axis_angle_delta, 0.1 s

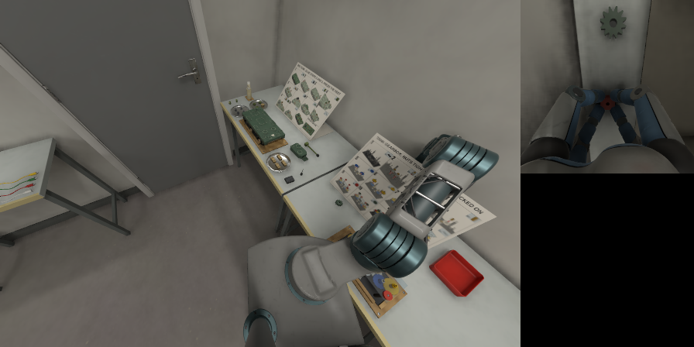R 412 -533 18, 0 0 -100, 35 94 0, 20, tips 0 -18 158, 20 0 158, 0 21 158, -20 0 157. Base. Camera 12 158 754, 58 -4 -82, -7 -100 0

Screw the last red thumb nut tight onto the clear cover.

position: 0.0 0.1 -0.1; rotation: 0.99 0.09 0.14 0.1; gripper: 0.4; thumb: 0.0 0.9 -0.4; index: -1.2 0.0 -0.6; middle: 0.0 -1.4 -0.7; ring: 1.2 0.0 -0.6
base: 0.0 0.0 0.0
